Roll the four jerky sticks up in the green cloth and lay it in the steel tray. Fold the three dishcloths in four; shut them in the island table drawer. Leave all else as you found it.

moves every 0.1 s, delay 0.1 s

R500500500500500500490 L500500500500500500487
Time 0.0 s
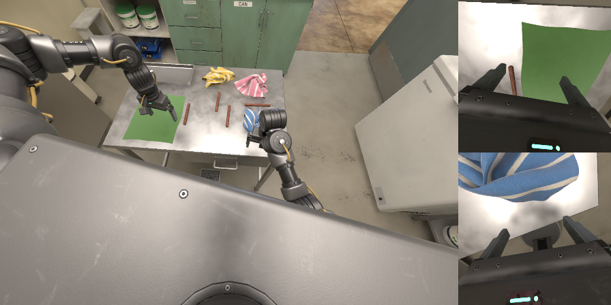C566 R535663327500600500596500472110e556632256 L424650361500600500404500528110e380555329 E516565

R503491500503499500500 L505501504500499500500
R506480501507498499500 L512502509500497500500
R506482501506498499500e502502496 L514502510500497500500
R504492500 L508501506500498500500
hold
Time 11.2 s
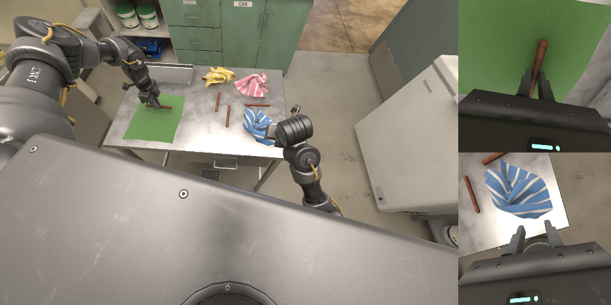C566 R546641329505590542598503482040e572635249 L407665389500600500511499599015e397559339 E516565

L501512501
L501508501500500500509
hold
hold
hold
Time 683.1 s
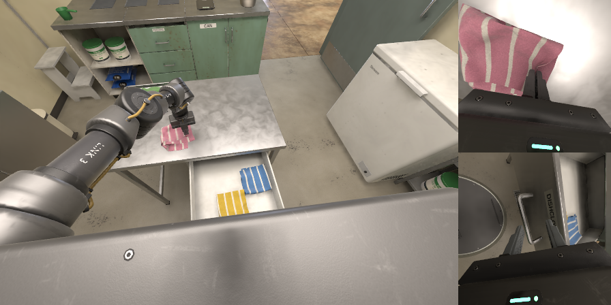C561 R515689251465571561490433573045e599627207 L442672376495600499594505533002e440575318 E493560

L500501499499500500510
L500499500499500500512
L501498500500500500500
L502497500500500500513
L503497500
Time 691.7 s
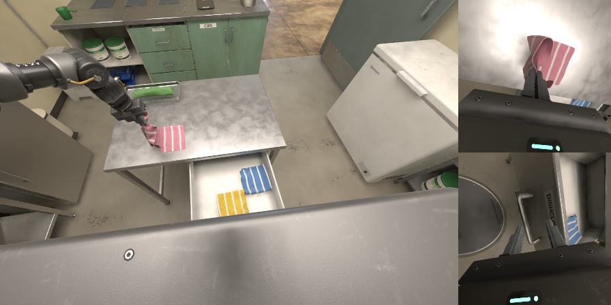C561 R515689251465571561490433573045e599627207 L405640364507599514597490521003e377544304 E493560

hold
hold
hold
hold
hold
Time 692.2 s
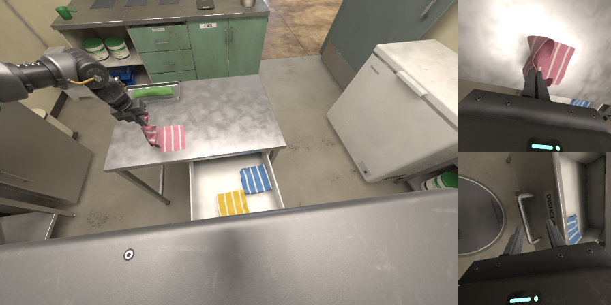C561 R515689251465571561490433573045e599627207 L405640364507599514597490521003e377545304 E493560

hold
hold
hold
L492502498501500499500
L484505495502501498500
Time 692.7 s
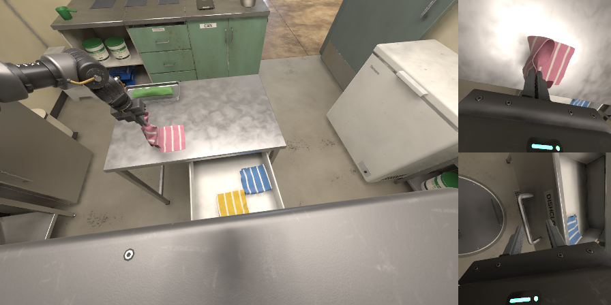C561 R515689251465571561490433573045e599627207 L404640364508599514597489521003e376545303 E493560

L479508493502501497500
L479508493501501496500
L481509494501501496500
L482509494502501497500
L483510494502501497500
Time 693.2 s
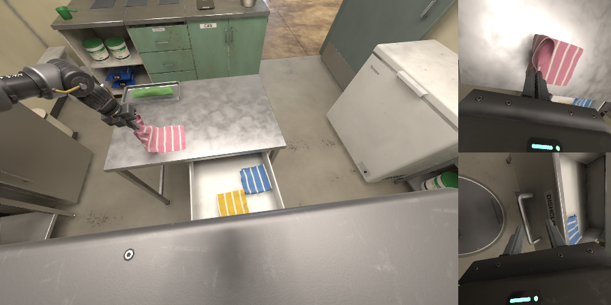C561 R515689251465571561490433573045e599627207 L394644361514598517597483519003e368548297 E493560

L482511494
L483511495501501497500
L483512496502501497500
L485513496501500496500
L485514495501500496500
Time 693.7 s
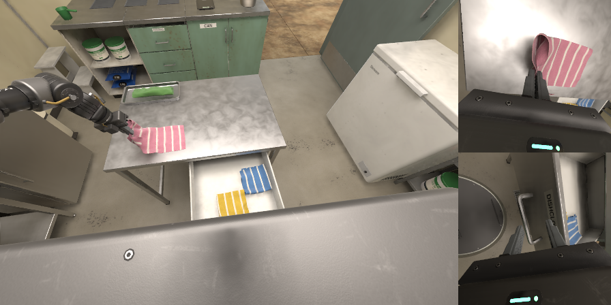C561 R515689251465571561490433573045e599627207 L385650359519596519596478518003e364552292 E493560

L486516495501500496500
L486518496501500497500
L487519496501500497500
L487519496501500496500
L487518496500500496500
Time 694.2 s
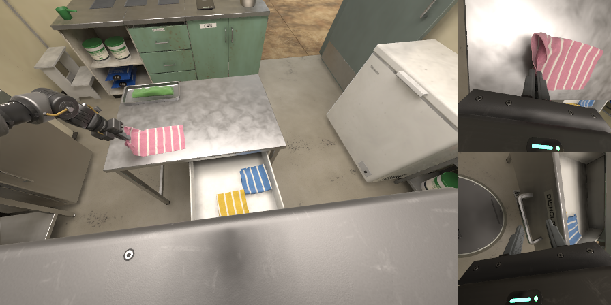C561 R515689251465571561490433573045e599627207 L378659356525595520594472517003e362559289 E493560

L487517497500500496500
L487516497501500496500
L487515496501500495500
L487513497501500495500
L488511498501500496500
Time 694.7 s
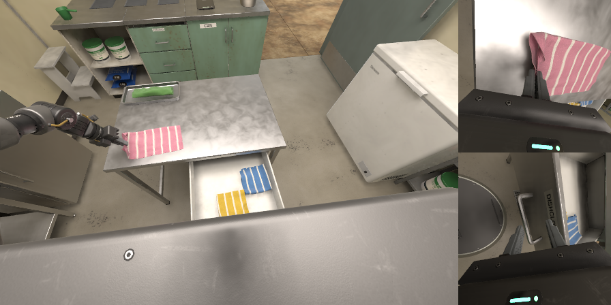C561 R515689251465571561490433573045e599627207 L371667355532592520592464517003e364566289 E493560

L492507498
L497502499500500499500
L500500500
hold
hold
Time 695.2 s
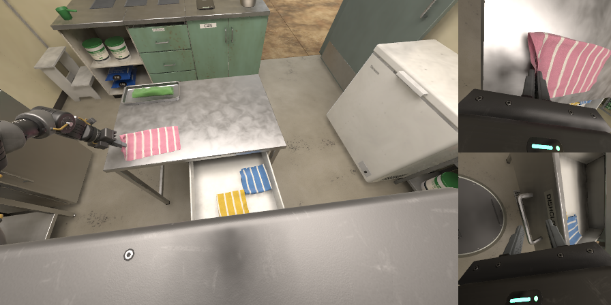C561 R515689251465571561490433573045e599627207 L369669354534592521591462517003e364569289 E493560

hold
L498500500500500500510
L497500499500500500512
L496500499
L495499499500500500507
L493498499
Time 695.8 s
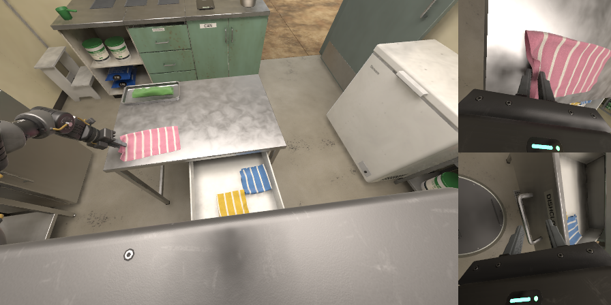C561 R515689251465571561490433573045e599627207 L368669354534592520591462517022e364569289 E493560

L492498499
L491498499
L491497499500500499504
L490494499
L492491499500500501507
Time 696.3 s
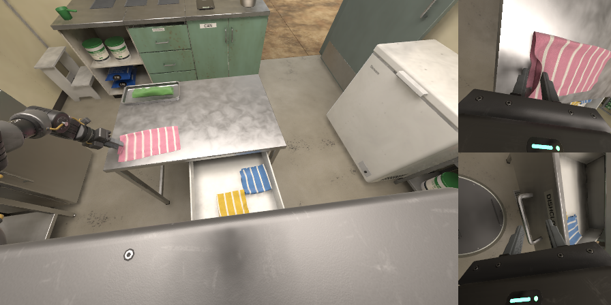C561 R515689251465571561490433573045e599627207 L363668354535591520591461517026e364568289 E493560

L496482499499500504500
L502474499498499507507
L506468499497499509500e490466497
L510469499496500509508e496467500
L513477499497500508500
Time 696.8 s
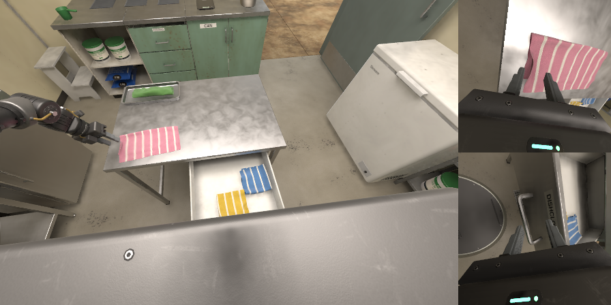C561 R515689251465571561490433573045e599627207 L364655353524595518594473518048e360556288 E493560

L516486500497500507507
L519492501497499506500
L524493502497500506508
L529494503497500507500
L534495503497500507507
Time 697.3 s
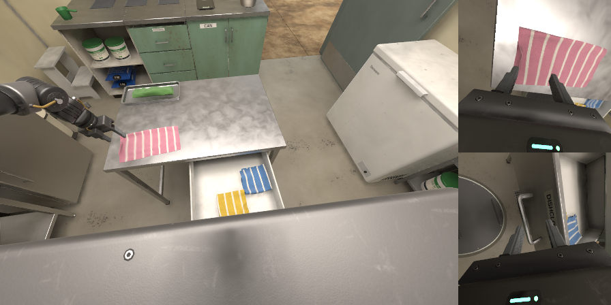C561 R515689251465571561490433573045e599627207 L375650354512598513597485520063e363550291 E493560

L537496503498499507500
L541497503498499506508
L544498504497500506500
L543499504497500506500e528496526
L529499503
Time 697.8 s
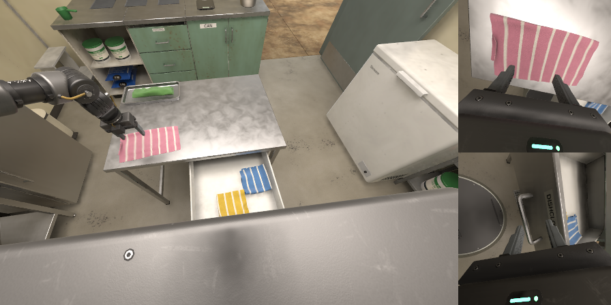C561 R515689251465571561490433573045e599627207 L396649355501600509598497521078e374548301 E493560

L512500501
L501500500500500500500
hold
hold
L508511507501500500497
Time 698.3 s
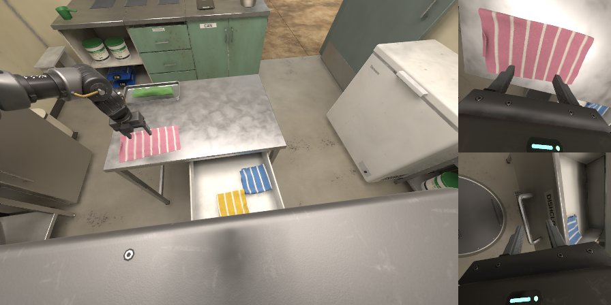C561 R515689251465571561490433573045e599627207 L399649356499600509598499521078e376547303 E493560

L516522514502499501496
L518527516502499501500
L515526515503499500500
L512524511503500500500
L510521508503500500497
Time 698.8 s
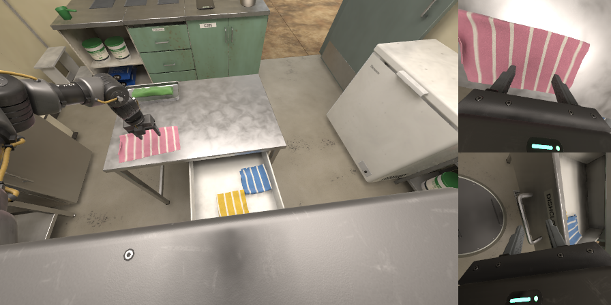C561 R515689251465571561490433573045e599627207 L406661362499599512597499523074e384557308 E493560

L508519506
L505517505
L504516502
L502513501
L501508500
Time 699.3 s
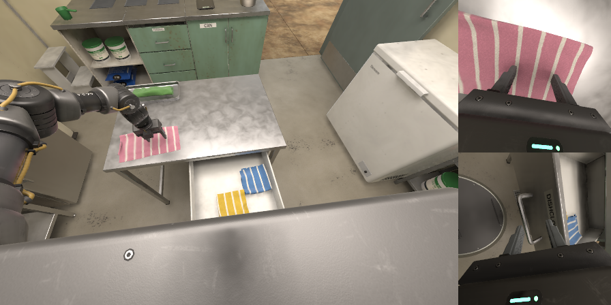C561 R515689251465571561490433573045e599627207 L408669364499599513597498522071e389563310 E493560

hold
L500500500
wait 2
L500501500
hold
L500502501
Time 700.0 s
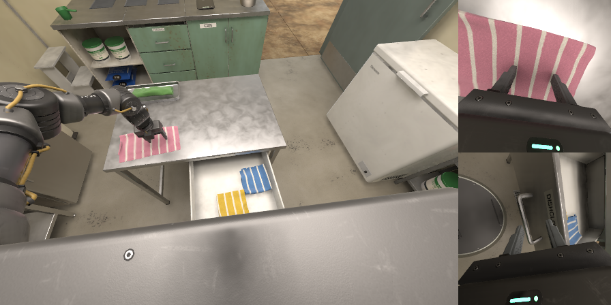C561 R515689251465571561490433573045e599627207 L408670364499599514597498522071e389564310 E493560

L500502501500499501500
L501503501
L501502500
L501502500
L503502501
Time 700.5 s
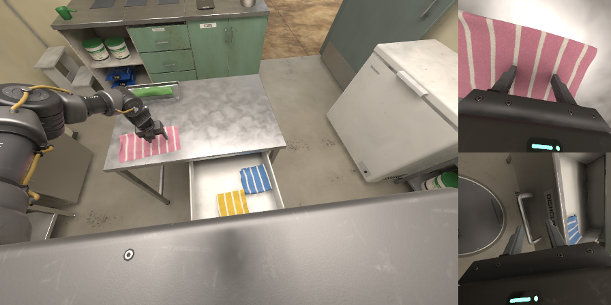C561 R515689251465571561490433573045e599627207 L409671365498599514597499523071e390565310 E493560

L506502501500500500497
L509502501500500500509
L511502502
L513502502
L514502502
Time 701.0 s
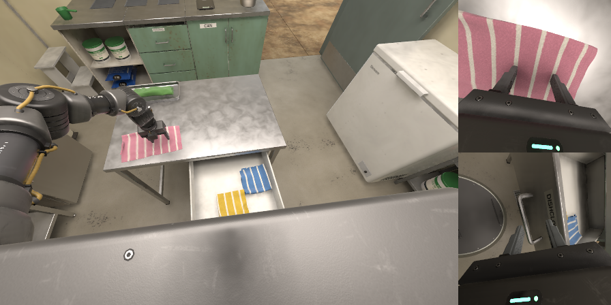C561 R515689251465571561490433573045e599627207 L412671366497599514597500523070e393566312 E493560

L515502502
L517502503
L520502503500501499500
L522502503
L524502504
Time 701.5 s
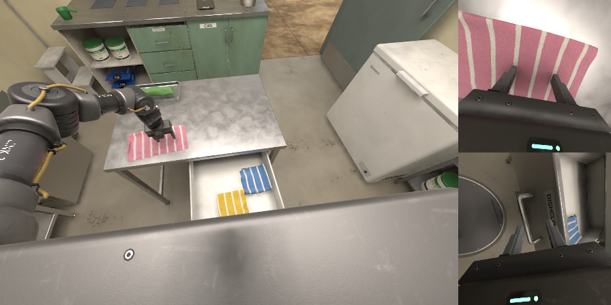C561 R515689251465571561490433573045e599627207 L420671367497599514597500523070e399566314 E493560

L525502504
L528502504
L528502504
L529502504
L529502504
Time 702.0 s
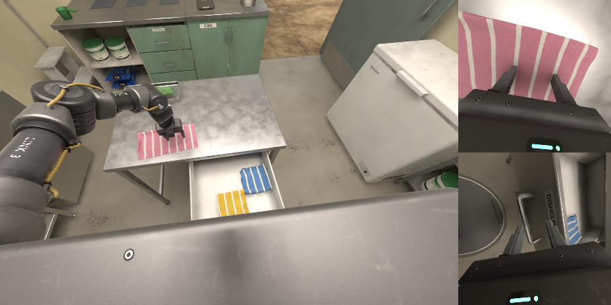C561 R515689251465571561490433573045e599627207 L433671369497599514597500523070e408568317 E493560

L530502505
L530502505
L530502504
L529502504501501500500
L527502504
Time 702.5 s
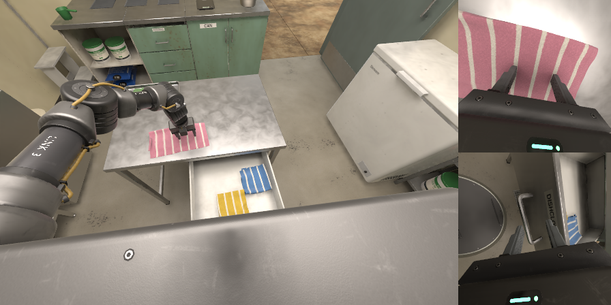C561 R515689251465571561490433573045e599627207 L447671371497599514597500523070e421570319 E493560

L525502504
L524502504
L522502503
L521502503
L518502502
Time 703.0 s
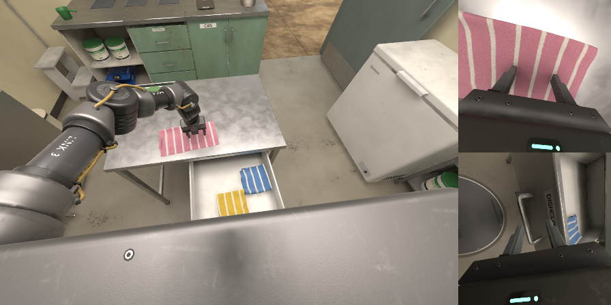C561 R515689251465571561490433573045e599627207 L459671373497599514598500522070e432571319 E493560

L515502502
L513502502
L512502502500501499500
L510502501
hold
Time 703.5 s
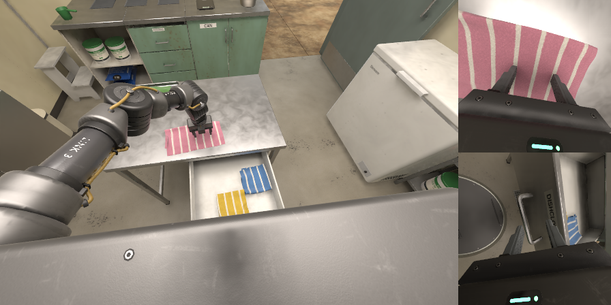C561 R515689251465571561490433573045e599627207 L466671373497599514598500521070e439572319 E493560

hold
hold
R502487504500500500497 L500494500500500499497
R505475508e508496502 L500487499500500499496
R508471511 L498482499
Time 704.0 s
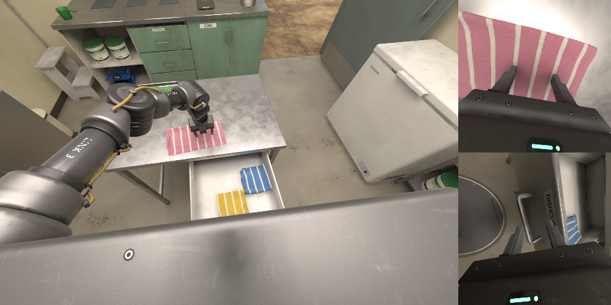C561 R516686252465571561490433573045e601626207 L467670373498599514598499521066e437570320 E493560

R508474513501499500500 L497482497499499500496
R510477514 L494483494499495500500
R511479515 L490485491498491499496
R512481517 L484487487497488498500
R512482518 L480487485497487497497
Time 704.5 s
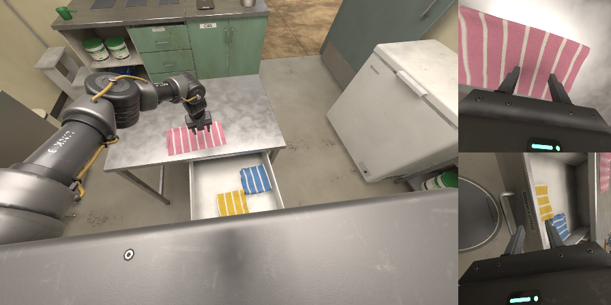C561 R520674259464571561489432573042e606625209 L463662370498599512596499529058e428565321 E493560

R511485519 L480490485498488497500
R511489520 L481493485498488498500
R510494522500501499500 L484496486497487498500
R510497524 L486498488498486499500
R509498527499502499500 L487499489498486499500
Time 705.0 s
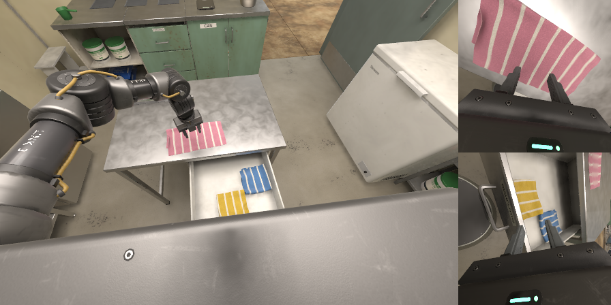C561 R526668269465572561489433573042e610625215 L454658363500600508586496550055e414564319 E493560

R507498528499502499500e502507523 L488499490498486499496
R506499530499502499500 L489499491499486499500
R506499531499501499500 L489499491499486499495
R506499533499501499500 L490499491499486499500
R506499533499501499500 L490499491499485499500
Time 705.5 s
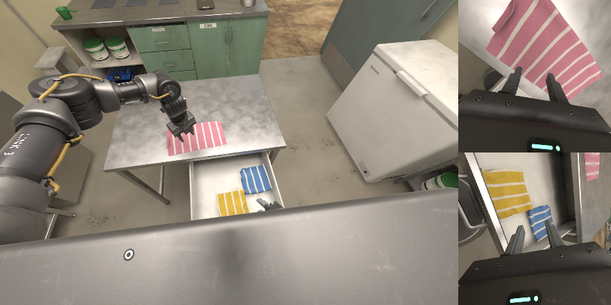C561 R530667284468573560489434574042e612627228 L448657358500600506571496570050e406565317 E493560

R505499534499501499500 L491499491498486499500
R504499534499501499500 L491500492498486499500
R504499534499502499500 L492500492499486499500
R504498534499501498500 L492500492499486499497
R503496533498497496500e511489550 L492500493499487499500e492495498
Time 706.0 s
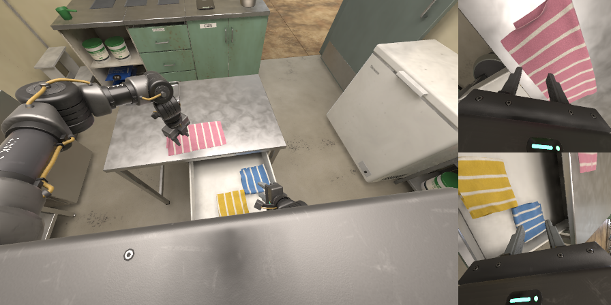C561 R532667301471575560490435576042e614627244 L444657354500600504551497586050e400567314 E493560

R502495533496494493500 L493500494499489499496e494491500
R501495526496494493500 L495500496499493500500e495493499
R502496517497495495500 L497501498499495500500e499499500
R497495510498496498500 L497500498499497500500
R499495509498497498500e514459557 L497500497500497500500
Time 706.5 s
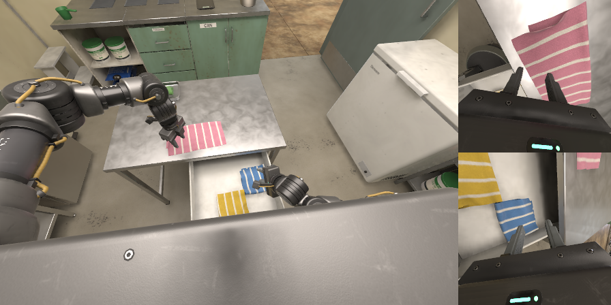C561 R533665315474580554478440577042e622615272 L441657352500600502537498593046e398564314 E493560

R497496507497497498500e505457563 L498500497500497500500
R501498508497497497500e496456565 L498501498500497500500
R504499509497496496500e484457565 L497501499500496500500
R507498514497496495500e475458561 L496502498499496500500
R507496518496496494500 L496501497499495500500
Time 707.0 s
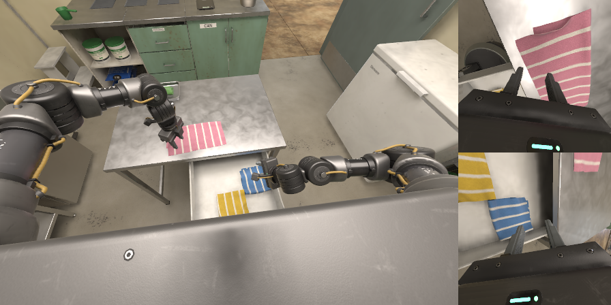C561 R533662321475582551472443577042e618594303 L440657351500600502532498595046e397565313 E493560

R505495520496496494500 L497501496500495500497
R504493523495495493500 L496501496500493500500
R503490529494493491500 L495502496499492499500
R503488533494492489500 L495502496499490499500
R502488533494491489497 L495503495499490500500
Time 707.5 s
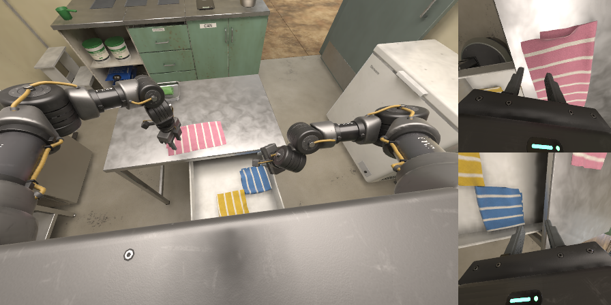C561 R536658334481588543458453578042e608579320 L437658349500600501521499598043e394566312 E493560

R500491528495491490500 L496503496499490500500
R500493525495492490500 L498502496499490500500e497500498
R499496520494495493500 L499502496500491500500e498496500
R496498517493501497500 L499502496500493500500e499495501
R491500514493505500500 L500502497500494500500e499497500
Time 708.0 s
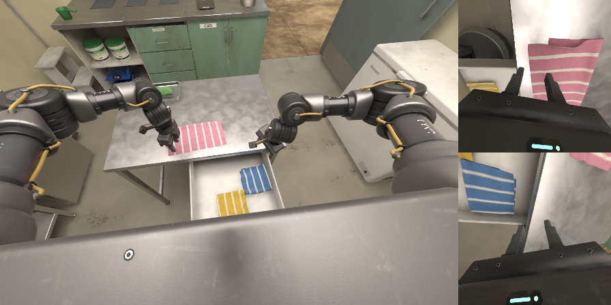C561 R536654347491594532443469576039e601572326 L436660347500600500504500600043e393566311 E493560

R486501513493507501500 L500501498500495500500
R481501511493507501500 L500502497500495500500
R477502510493507501500e473495511 L500503497500495500500
R473502509494507501500e469488513 L500502497500495500500
R470502509494507501500e467492511 L500502498500496500497
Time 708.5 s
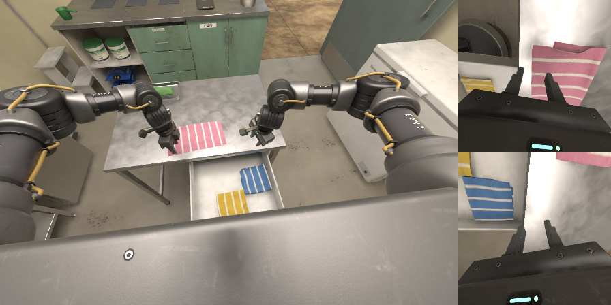C561 R527655353492598521453478585039e588569331 L436661346500600500494500600043e393567311 E493560

R466502507493507501500e463498509 L500502498500496500500
R463503505493507502500e462504506 L500502498500495500500
R460505503493507502500e458504505 L500502497500495500500
R457506502493507501500 L500502498500495500500
R454507500493506501500 L500503498499495500500
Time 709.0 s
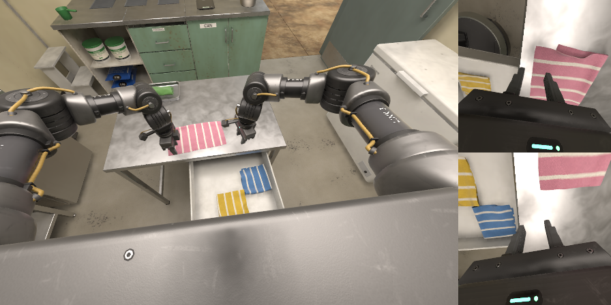C561 R509657356492599510465488593039e567570335 L436662344500600500486500599040e392568310 E493560

R452508498494506501500 L499502498500495500500
R450509496494507501500 L500502498500495500500
R448510494493507502500 L500502499500495500500
R460508495495505501500
R481504498 L500501500500498500500
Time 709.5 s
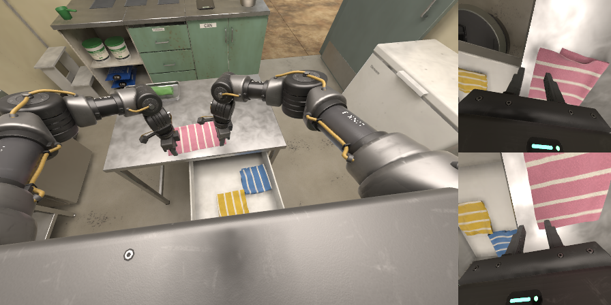C561 R484661355490599498476499597039e541573331 L436663344500600500478500597040e392569310 E493560

R496501500500501500500
L502500500500500500500
L502499500
hold
hold
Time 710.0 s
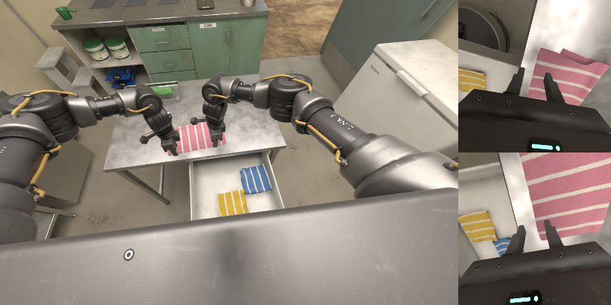C561 R481662355490599498477500597039e539573331 L436663344500600500477500597040e392569310 E493560

R500503500501500499500 L499503501
R501509502502500498497 L499508502501500500500
R501513503503501497500 L500511503502500500500
R501515503503501496500 L500512503502500501497
R500515503504501496500 L499513503
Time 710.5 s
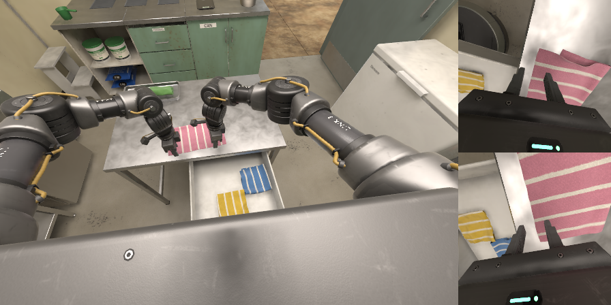C561 R481666355493600501478498597036e535575329 L436666345500600501477499597040e393572310 E493560

R500514503504501496500 L499513503502500501500
R501510503503501497500 L499509503
R500505501 L500504501
L500501500
hold
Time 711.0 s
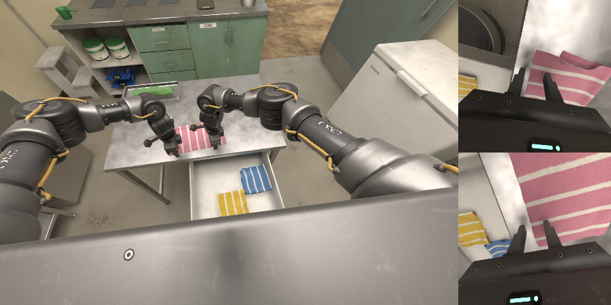C561 R482671357498600505479495598036e532577327 L436671346499600503477497597037e394574310 E493560

hold
hold
hold
R500499500
R501499500
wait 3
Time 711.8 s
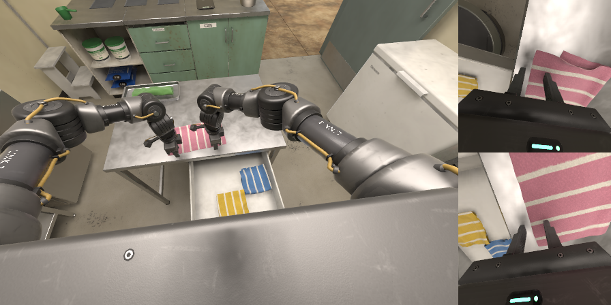C561 R482671357498600505479495598036e532577327 L436671346499600503477497597037e394574310 E493560

hold
R500501500 L500501500
R500502500 L500502500
R500503500 L500504500
R500504500 L500504500
R500504500 L500504500
R500503500 L500503500
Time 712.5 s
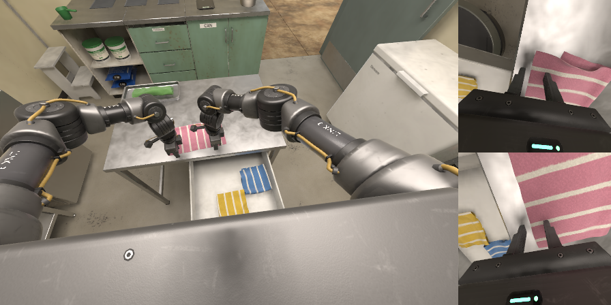C561 R482672357498600505479495598036e531578327 L436672346499600503477497597037e395575310 E493560

R500504500 L500504500
hold
hold
R499503500500500500495 L500504501500500500496
R499503501
L500503501
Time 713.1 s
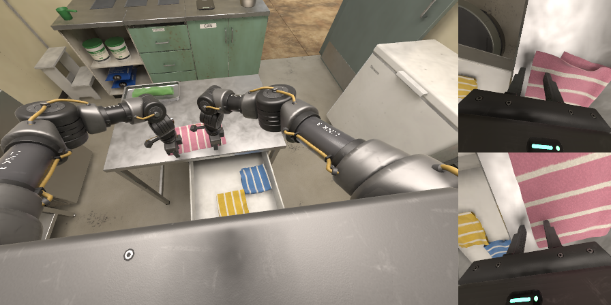C561 R482672357499600505479495598033e530578327 L436672346499600503477497597035e395575310 E493560

hold
R499504502500500500495 L500504502500500500495
R499504503
R499503503500500500496 L499504503500500500495
L499503504
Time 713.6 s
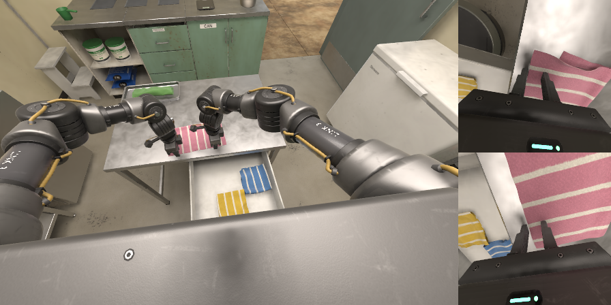C561 R481672358499600505479495598022e530578327 L435672347499600503477496597024e395575311 E493560

R499504503500500500495 L499504504500500499496
R499504504 L499504504
R499503504499500500494 L499504503499500500495
R499503504 L499504504
R500503505500500500496 L499504504500500500495
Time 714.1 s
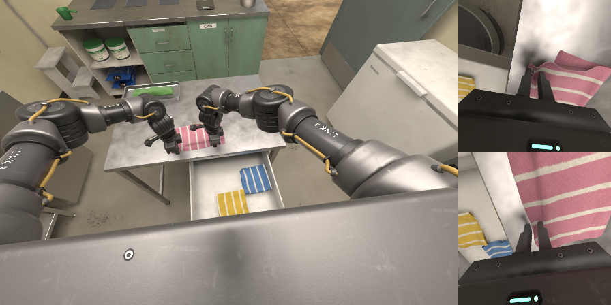C561 R481672359499600505478495598013e528578326 L435672349499600503477497597014e396575311 E493560

R500504505 L499504504500500500500
R499504504500500500497 L499504504500500500497
R499503503 L499504504
R499503502499500500495 L499504503499500500495
R500504503 L499504503
